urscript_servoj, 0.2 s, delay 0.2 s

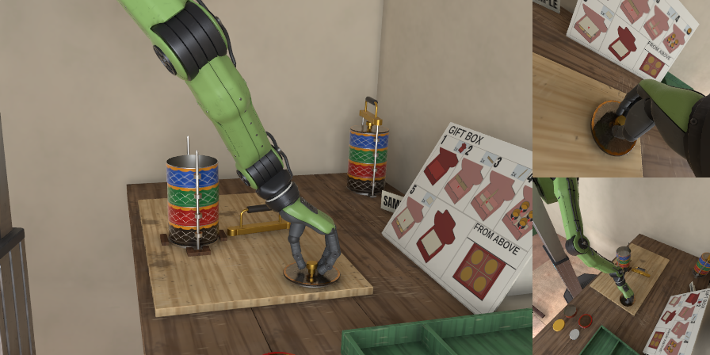R joints -33 42 65 -38 110, 122 -600 843, 0 0 -100, 3 -100 0, 21, tips 15 27 124, 21 64 125, 4 63 125, -12 63 122. Torso joints 942. Base. Camera -946 -544 1322, 96 3 -28, 4 -100 2
servoj([-0.5701, 0.7344, 1.1265, -0.6626, 1.9149])
rq_move(199)
set_thumb([0.015, 0.027, 0.124])
set_index([0.021, 0.064, 0.125])
set_middle([0.004, 0.063, 0.125])
set_ring([-0.012, 0.063, 0.122])
set_torso([0.942])
set_base([0.000, 0.000, 0.0000])

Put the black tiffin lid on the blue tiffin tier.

rq_move(214)
set_thumb([0.015, 0.028, 0.124])
set_index([0.021, 0.056, 0.125])
set_ring([-0.012, 0.055, 0.122])
set_base([0.000, 0.000, 0.0001])
